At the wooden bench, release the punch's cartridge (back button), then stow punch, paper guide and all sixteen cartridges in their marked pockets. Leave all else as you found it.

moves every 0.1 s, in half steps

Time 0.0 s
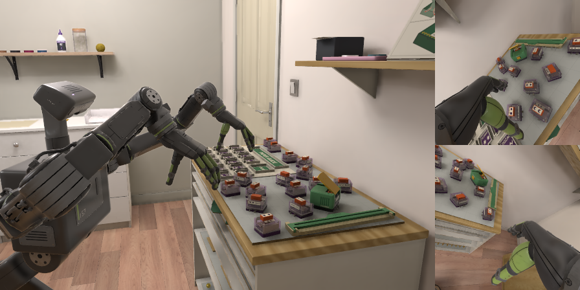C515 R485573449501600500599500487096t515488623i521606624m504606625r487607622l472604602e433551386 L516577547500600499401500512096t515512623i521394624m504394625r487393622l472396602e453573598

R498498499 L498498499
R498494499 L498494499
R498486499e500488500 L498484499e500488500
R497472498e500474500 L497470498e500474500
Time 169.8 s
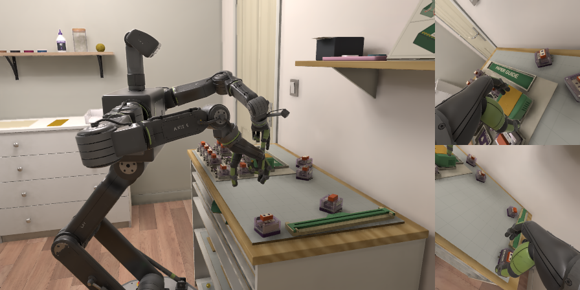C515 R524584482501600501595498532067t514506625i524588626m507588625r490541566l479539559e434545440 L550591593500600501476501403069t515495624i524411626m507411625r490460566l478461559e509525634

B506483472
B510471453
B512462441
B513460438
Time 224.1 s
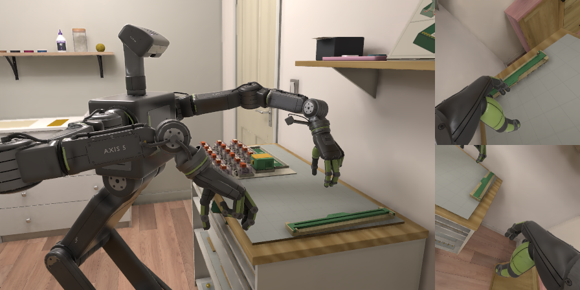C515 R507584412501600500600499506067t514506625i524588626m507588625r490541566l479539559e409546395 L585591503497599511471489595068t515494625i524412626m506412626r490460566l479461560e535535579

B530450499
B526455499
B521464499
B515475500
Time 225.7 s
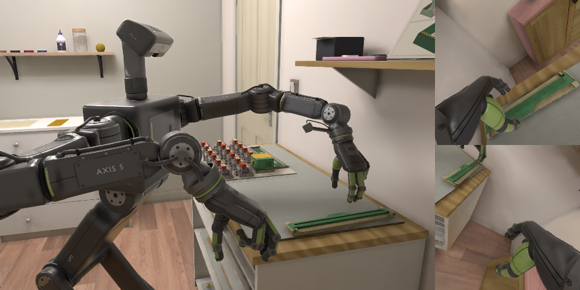C515 R512583387501600500600499506067t514506625i524588626m507588625r490541566l479539559e415546369 L592592478497599511471489595068t515494625i524412626m506412626r490460566l479461560e541535554

L500558504
L500572504
L499568506498498499500
L498552503e502526497
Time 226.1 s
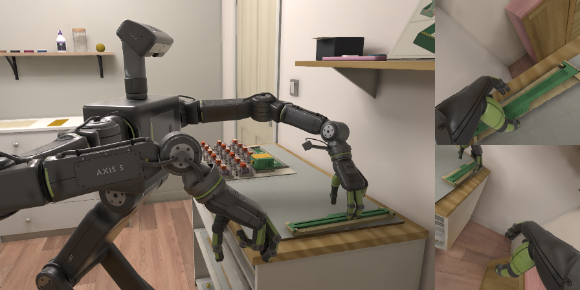C515 R513584386501600500600499505067t514506625i524588626m507588625r490541566l479539559e415546369 L592606478497599511471489595068t515494625i524412626m506412626r490460566l479461560e542543554

L498536503e501516494
L497524501e502516492
L497512501e501510494
Le500500496
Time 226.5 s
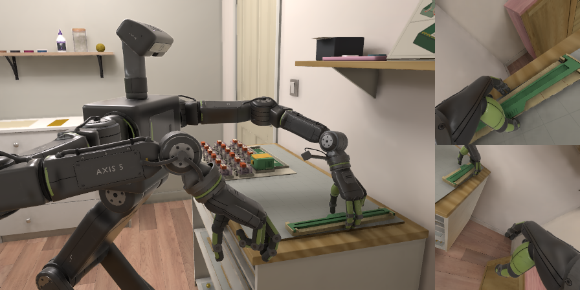C515 R513583386501600500600499506067t514506625i524588626m507588625r490541566l479539559e415546369 L592612478497599510470489595068t515494625i524412626m506412626r490460566l479461560e542545554

hold
L498496503
hold
hold
Lt500496500i500503500m500505500
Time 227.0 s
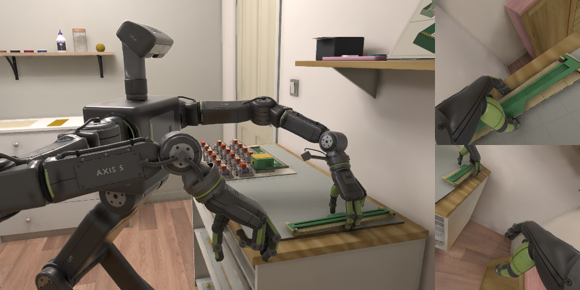C515 R513584386501600500600499506067t514506625i524588626m507588625r490541566l479539559e415547369 L592612478497599510470489595068t515494625i524412626m506412626r490460566l479461560e542545554

hold
Li500503500m500500499
Lt500497500i500504500
Lt500497500
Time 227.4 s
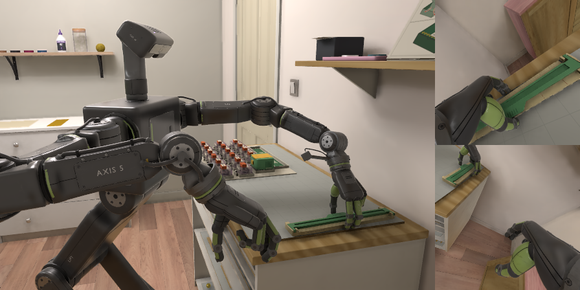C515 R513584386501600500600499506067t514506625i524588626m507588625r490541566l479539559e415547369 L592612478497599510470489595061t515490625i524416626m506412625r490460566l479461560e542545554

Lt500497500i500504500
Lt500497500i500498500
Lt500496500
hold
Li499502499m500502500
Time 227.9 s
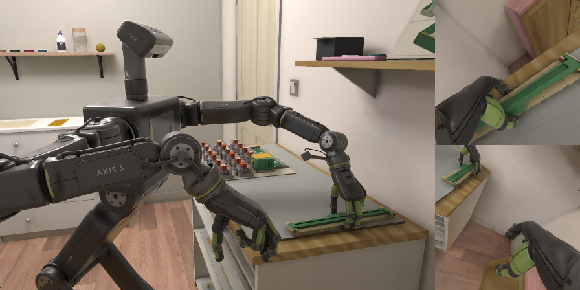C515 R513584386501600500600499506067t514506625i524588626m507588625r490541566l479539559e415547369 L592612478497599510470489595058t515486625i524416626m506412625r490460566l479461560e542545554

Lt501488498i499508499m500507500r500499498l500500498
Lt501478496i499513499m500512499r500500497l501500497
Lt501477495i499513499m500511498r500500497
Lt502475494i499517498m499512498r500500497l501500497
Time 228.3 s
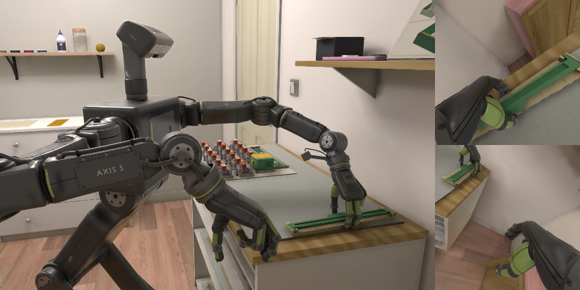C515 R513584386501600500600499506067t514506625i524588626m507588625r490541566l479539559e415547369 L592612478497599510470489595050t515483624i524418625m507417625r490460563l479461557e542545554

L498488503r500500497
L499470506r500500497l500500497
L498444515500498500500m500511498r500500497
L494420531499492502500
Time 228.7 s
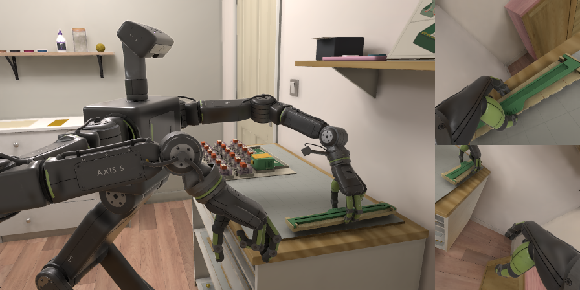C515 R513584386501600500600499506067t514506625i524588626m507588625r490541566l479539559e415547369 L592607479497599511470489595050t515483624i524418625m506418625r490460560l479461554e542542555

L487416555497486501500r500499497l500499498
L484426576498482499500e481448581
L480446595498478499500e473452591
L481462602498474499500e466464596
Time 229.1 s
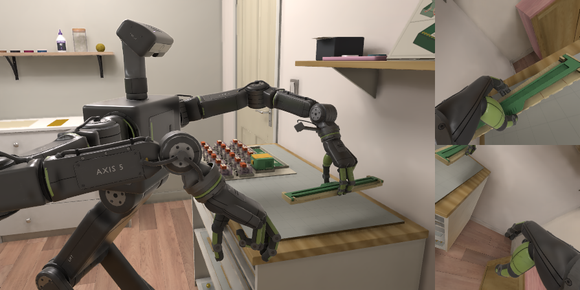C515 R513583386501600500600499506067t514506625i524588626m507588625r490541566l479539559e415546369 L589593491497600509460490591050t515483624i524418625m507418625r490459557l479460552e538531572

L479480605497472501500r499499499l500499499e459478596
L478486607498472499500
L477494609498472499500
L479494610498472499500r500498499l500499499
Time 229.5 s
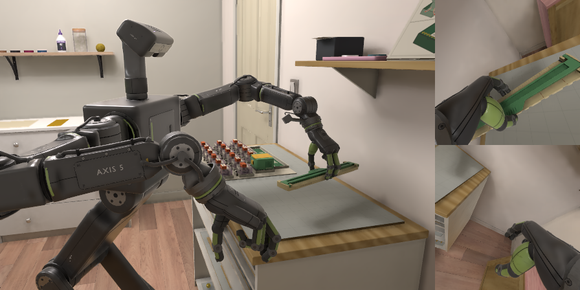C515 R513584387501600500600499506067t514506625i524588626m507588625r490541566l479539559e415546369 L585589513496600506442493581050t515483624i524418625m507418625r490458556l478459551e528528593

L478498612498472499500
L479498610498474499500e436512576
L478498607498474499500
L478496607498472499500
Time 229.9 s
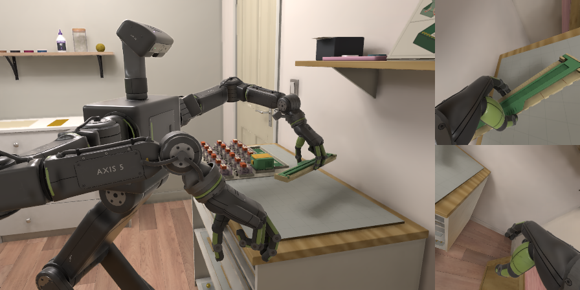C515 R513584387501600500600499506067t514506625i524588626m507588625r490541566l479539559e415546369 L580589540496600503425495566050t515483624i524418625m507418625r490457555l478458550e514532611

L477498609500472500500
L477496609499472497500
L478496607499474497500
L478496607501474498500
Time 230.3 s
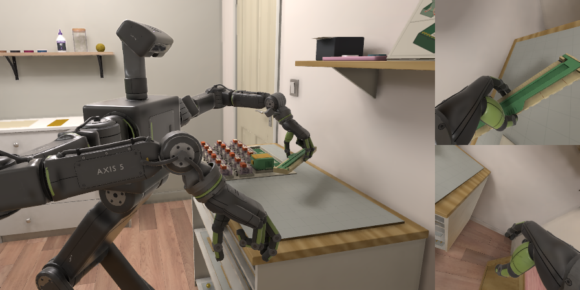C515 R513583387501600500600499506067t514506625i524588626m507588625r490541566l479539559e415546369 L576589563497600501413497549050t515483624i524418625m507418625r490457555l478458550e498541623

L478496607501472498500
L478498607499472497500
L478498607499472497500
L480498608501472498500e440546512
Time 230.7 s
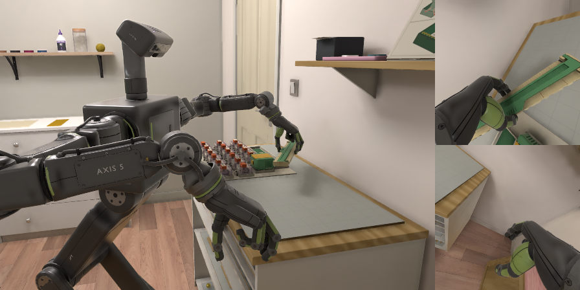C515 R513583387501600500600499506067t514506625i524588626m507588625r490541566l479539559e415546369 L571589586499600500404499529050t515483624i524418625m507418625r490457555l478458550e483552629

L479496605501472498500e448544507
L479496605499474497500e450540503
L478498607499474497500e456534500
L481498606501472498500e462530499
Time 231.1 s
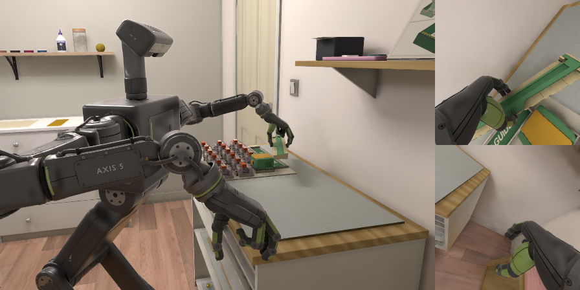C515 R513583387501600500600499506067t514506625i524588626m507588625r490541566l479539559e415546369 L567589609501600499400501510050t515483624i524418625m507418625r490457555l478458550e472560630

L479502605501472498500
L479502605501472498500
L480508604502472497500
L480516599502474497500e479514497
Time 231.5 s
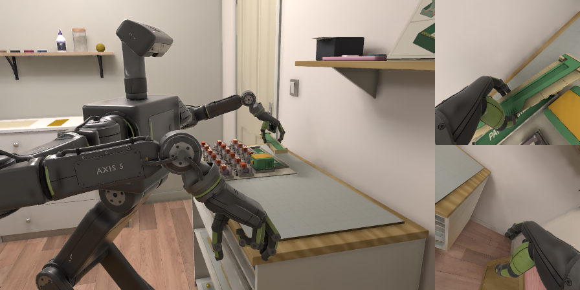C515 R512583387501600500600499506067t514506625i524588626m507588625r490541566l479539559e415546369 L563591632503600499401503489050t515483624i524418625m507418625r490457555l478458550e465564630

L482528584501478498500e486516497
L489538560501484498500e486514497
L494542535503490499500e488510498
L498534512e494506499
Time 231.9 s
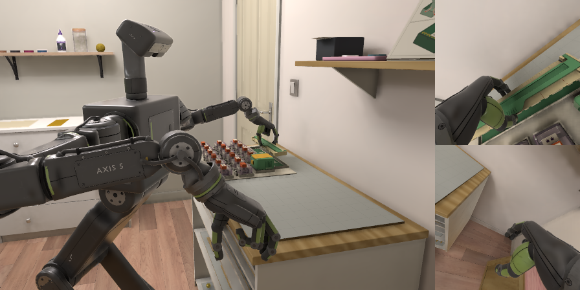C515 R512583387501600500600499506067t514506625i524588626m507588625r490541566l479539559e415546369 L560599647504600500403504476050t515483624i524418625m507418625r490457555l478458550e462567629

L500524500
L499516497
L499512497
L499510497
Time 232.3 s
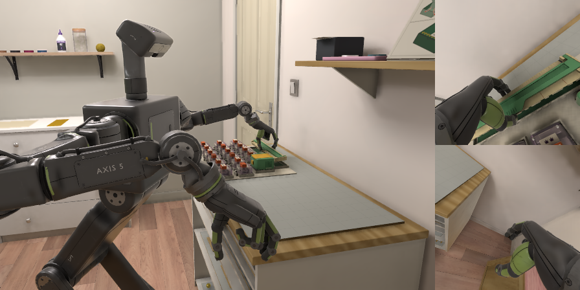C515 R512583387501600500600499506067t514506625i524588626m507588625r490541566l479539559e415546369 L560604647504600500403504476050t515483624i524418625m507418625r490457555l478458550e461568629

L501508498
L501504498
L499502497
hold
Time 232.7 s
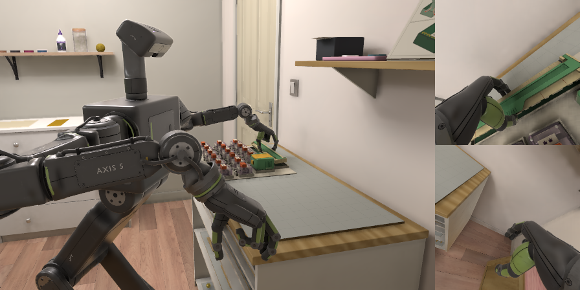C515 R512583387501600500600499506067t514506625i524588626m507588625r490541566l479539559e415546369 L560606647504600500403504476050t515483624i524418625m507418625r490457555l478458550e461568629

hold
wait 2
L501496498
L502496497
L501496494
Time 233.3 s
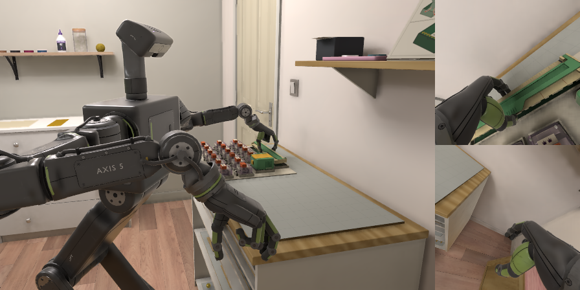C515 R512583387501600500600499506067t514506625i524588626m507588625r490541566l479539559e415546369 L560606647504600500403504476050t515483624i524418625m507418625r490457555l478458550e461568629

hold
hold
L498500499
L498502499499498497500
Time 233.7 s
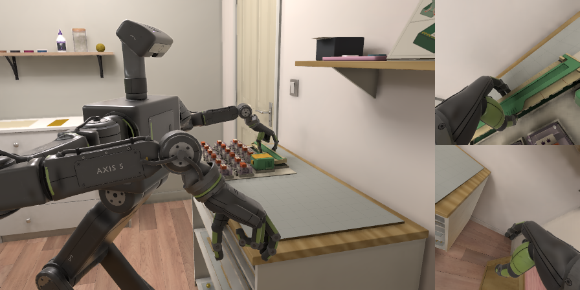C515 R512583387501600500600499506067t514506625i524588626m507588625r490541566l479539559e415546369 L560606646504600501403504476050t515483624i524418625m507418625r490457555l478458550e461568629

L497504498
L497502498499498497500t503476495
L498504499
L498508499
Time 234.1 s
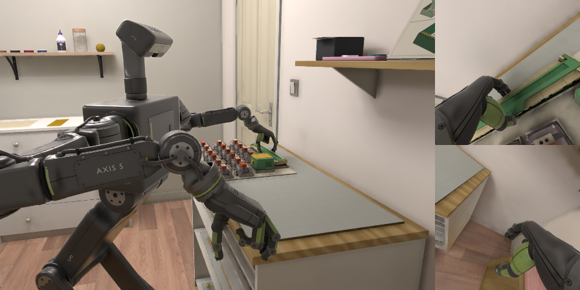C515 R512583387501600500600499506067t514506625i524588626m507588625r490541566l479539559e415546369 L560608646505600500403505474050t516483624i524419625m507418625r490457555l478458550e460569628

L498506499
L499502497
L501498498
hold
hold
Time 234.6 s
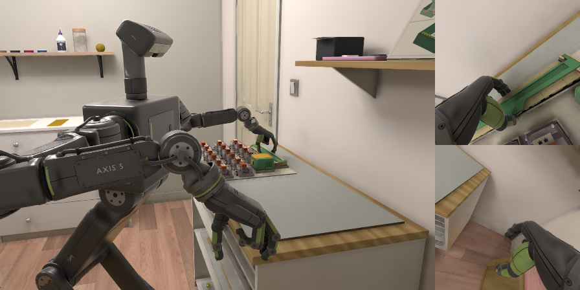C515 R512583387501600500600499506067t514506625i524588626m507588625r490541566l479539559e415546369 L560609646505600500403505474050t516483624i524419625m506418625r490457555l478458550e459569628

hold
L499490497
L499482497
L500480500501500498500
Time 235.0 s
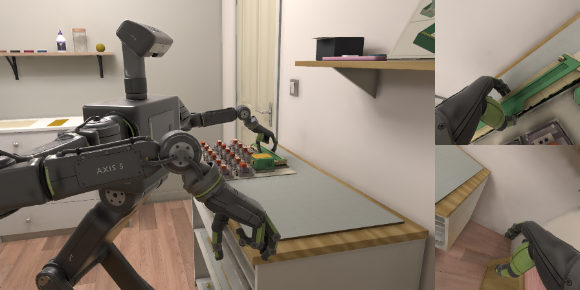C515 R512583387501600500600499506067t514506625i524588626m507588625r490541566l479539559e415546369 L560607646506600500403505475050t516483624i524419625m506418625r490457555l478458550e459569628

L500484500499502497500
Le499508497
hold
hold
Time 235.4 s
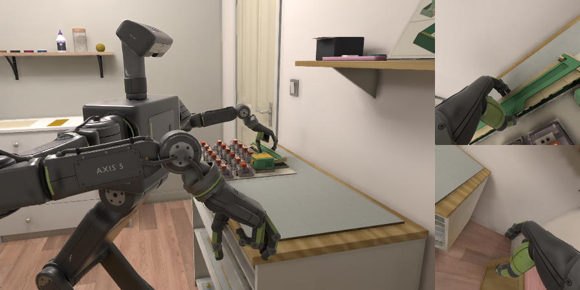C515 R512583387501600500600499506067t514506625i524588626m507588625r490541566l479539559e415546369 L559606646507600499403506475050t516483624i524419625m506418625r490457555l478458550e459570628

hold
L500500500
L499506502502500501500
L498510499
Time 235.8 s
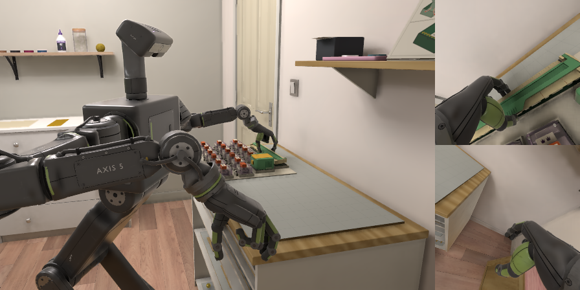C515 R512583387501600500600499506067t514506625i524588626m507588625r490541566l479539559e415546369 L559607647506600500403506475050t516483624i524419625m506418625r490457555l478458550e459570628

L499510497
hold
L500500500
hold
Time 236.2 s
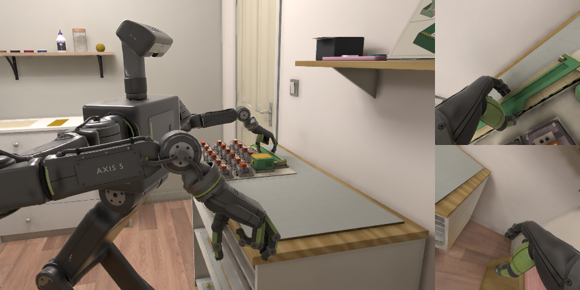C515 R512583387501600500600499506067t514506625i524588626m507588625r490541566l479539559e415546369 L559609647506600500403506475050t516483624i524419625m506418625r490457555l478458550e459570628

hold
hold
L499490497
L499482497
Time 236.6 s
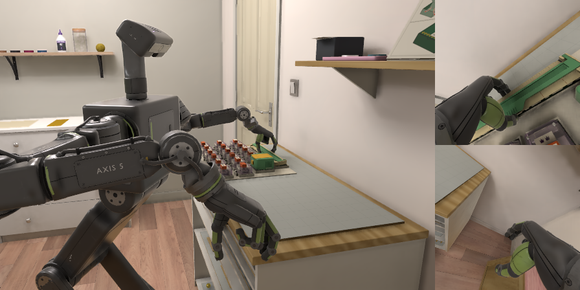C515 R512583387501600500600499506067t514506625i524588626m507588625r490541566l479539559e415546369 L559608647506600500403506475050t516483624i524419625m506418625r490457555l478458550e459570628

L501482498
L501486498503500499500
L499492497
L499494497
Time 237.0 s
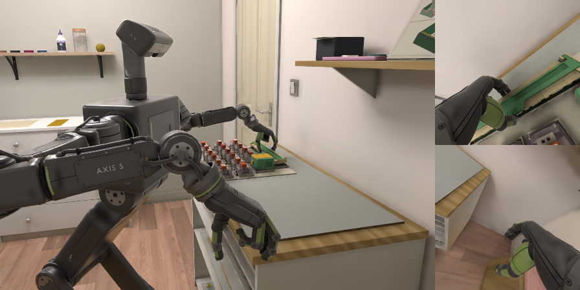C515 R512583387501600500600499506067t514506625i524588626m507588625r490541566l479539559e415546369 L559606647506600501403507475050t516483624i524419625m506418625r490457555l478458550e459569628

Lt501475495
hold
hold
L500502500497500501500
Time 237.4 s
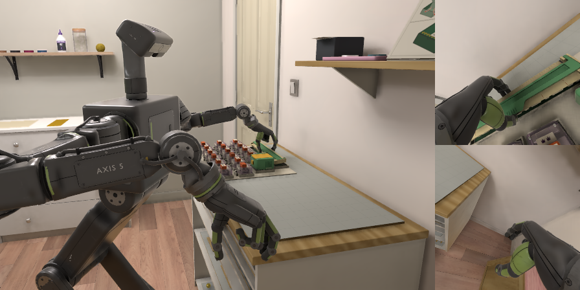C515 R512583387501600500600499506067t514506625i524588626m507588625r490541566l479539559e415546369 L559606647506600501403506475050t515483624i524419625m506418625r490457555l478458550e459569628

L500508500
L498510499
L499510497
L499506497
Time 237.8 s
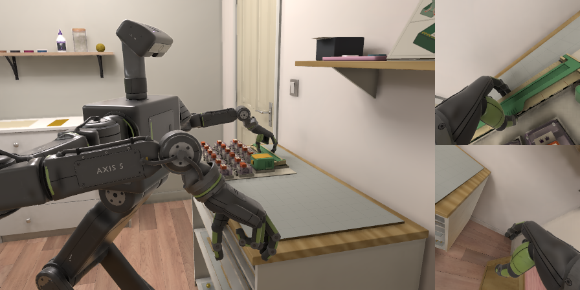C515 R512583387501600500600499506067t514506625i524588626m507588625r490541566l479539559e415546369 L559608647506600500403506475050t515484624i524419625m506418625r490457555l478458550e459569628

hold
hold
hold
L501488498
L501482498
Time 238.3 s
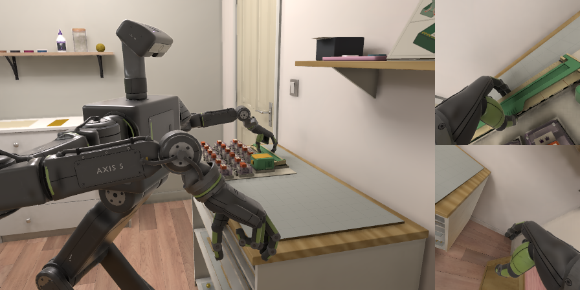C515 R512583387501600500600499506067t514506625i524588626m507588625r490541566l479539559e415546369 L559608647506600500403506475050t515484624i524419625m506418625r490457555l478458550e459569628

L501480498500498500500
L499486497502496501500e503504499
hold
L501496498t503475494m500511497
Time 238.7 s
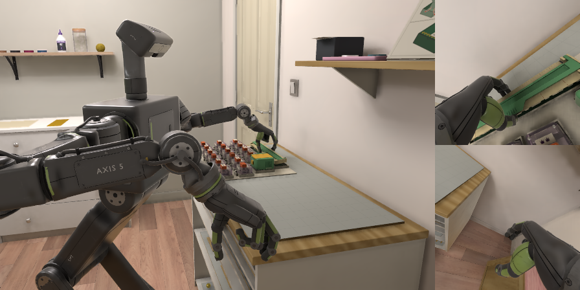C515 R512583387501600500600499506067t514506625i524588626m507588625r490541566l479539559e415546369 L559606647506600501404506474050t515484624i524419625m506418625r490457555l478458550e460569628

hold
hold
L498502499498500499500
L500508500
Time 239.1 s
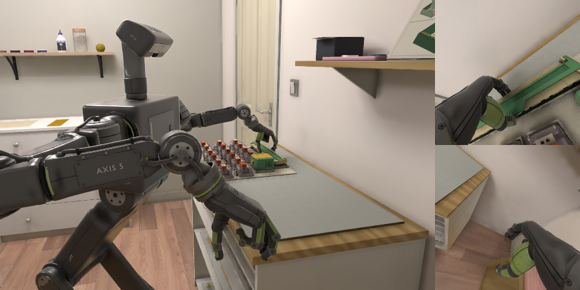C515 R512583387501600500600499506067t514506625i524588626m507588625r490541566l479539559e415546369 L559607647506600500404506474050t515483624i524419625m507419625r490457555l478458550e460569628

L500510500498500499500
L501508498
L499506497
hold
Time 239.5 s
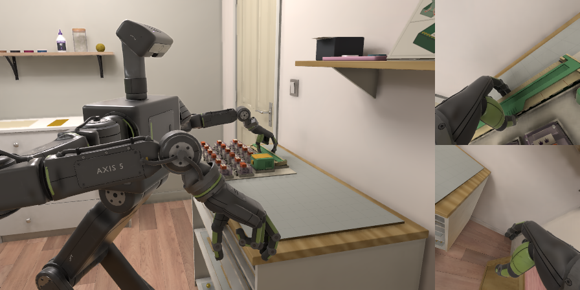C515 R512583387501600500600499506067t514506625i524588626m507588625r490541566l479539559e415546369 L560609647506600499404506474050t515483624i524419625m507419625r490457555l478458550e459570628

hold
hold
L501500498
L501502498
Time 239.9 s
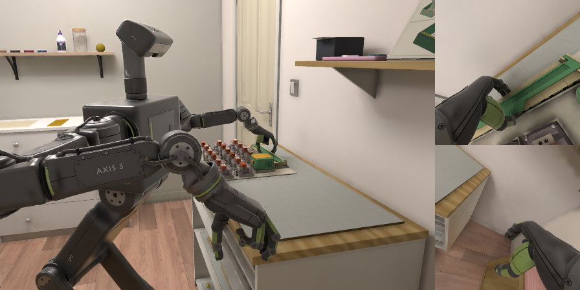C515 R512583387501600500600499506067t514506625i524588626m507588625r490541566l479539559e415546369 L560609647506600499404506474050t515483624i524419625m507419625r490457555l478458550e459570628

hold
hold
L498496499
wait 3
L501500498t502487498i499508499m500505499
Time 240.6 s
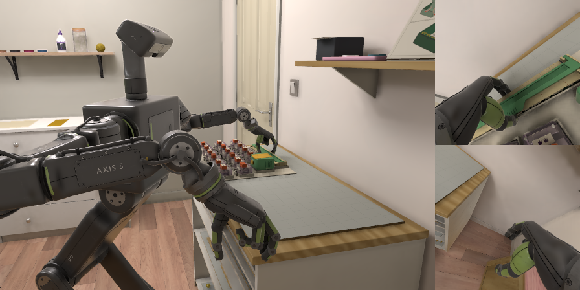C515 R512583387501600500600499506067t514506625i524588626m507588625r490541566l479539559e415546369 L559610647506600499404506474050t515483624i524419625m507419625r490457555l478458550e459570628

Lt501500500i500501500m500501500
Lt500502500i500498500m500498500
L498496499t500504500i500496500m500496500
Lt500508500i500494500m500494500r500501502l500501501
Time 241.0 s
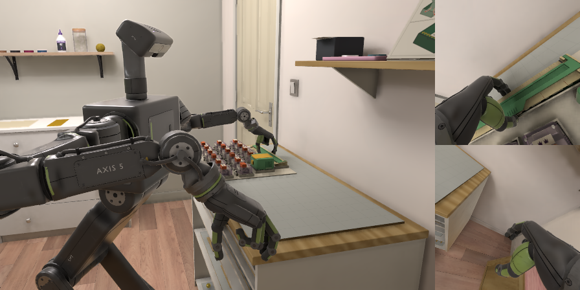C515 R512583387501600500600499506067t514506625i524588626m507588625r490541566l479539559e415546369 L560610647506600499404506474055t515486624i524416625m507416625r490457555l478458550e459570628

L499494497t500508500i500496500r500504504l501502505
Lt500504500i499500500m499500500r500501505l500501504
L501492498i500502500r500501503l501502504
L500478500r500499504l501501504
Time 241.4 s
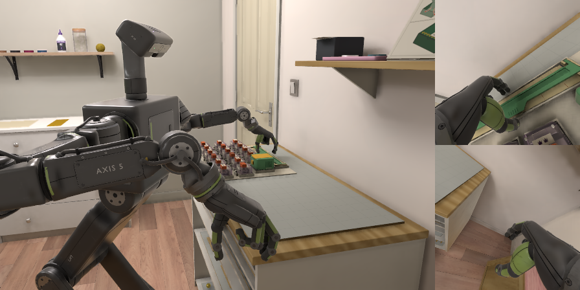C515 R512583387501600500600499506067t514506625i524588626m507588625r490541566l479539559e415546369 L559609647506600499404506474064t515493624i524414625m506413625r490459560l478460555e459570628

L499458497r500499504l501501504
L501430491500502500500r500499503e510490503
L501408482499506502500r500500502e519486504
L503402467501510503500l500500501e520482505
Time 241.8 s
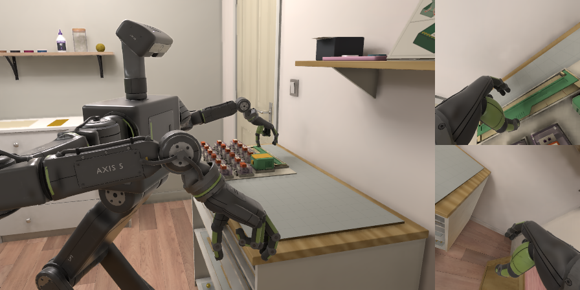C515 R512583387501600500600499506067t514506625i524588626m507588625r490541566l479539559e415546369 L559595645506600499403506475064t515493624i524414625m506414625r490459564l479461559e461568629

L504408449502514501500r500501501e522480506
L504430429499520502500e520482505
L506452409499528502500r500501501e521484503
L507476400501530503500e515490502
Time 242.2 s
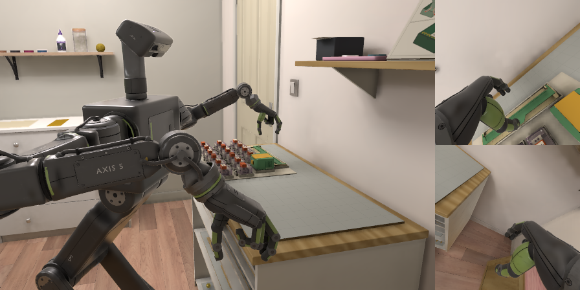C515 R512583387501600500600499506067t514506625i524588626m507588625r490541566l479539559e415546369 L560580631505600499401505490064t515493624i524414625m506414625r490460566l479461560e465564630

L505490399501530503500e515490502
L503498414499526502500e513494501
L503500430499520502500
L504498454500514500500
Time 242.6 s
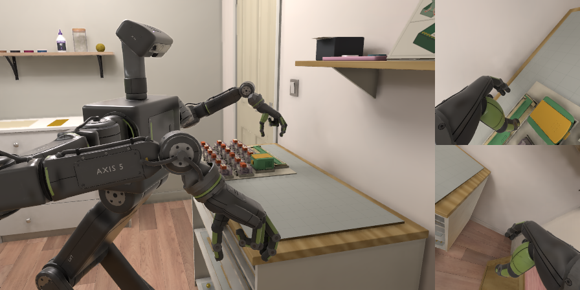C515 R512583387501600500600499506067t514506625i524588626m507588625r490541566l479539559e415546369 L561579612503600499400503509064t515493624i524414625m506414625r490460566l479461560e468562630

L503498471500508500500
L501500487
hold
hold
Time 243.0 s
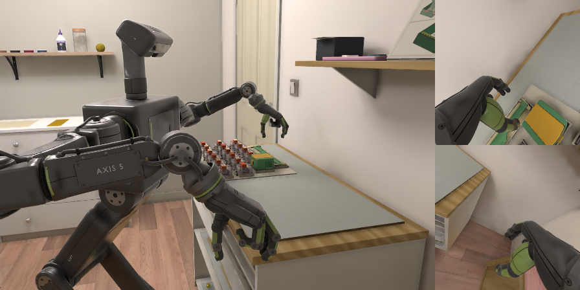C515 R512583387501600500600499506067t514506625i524588626m507588625r490541566l479539559e415546369 L561579608503600499401503513064t515493624i524414625m506414625r490460566l479461560e469561630

L500498500
hold
hold
hold
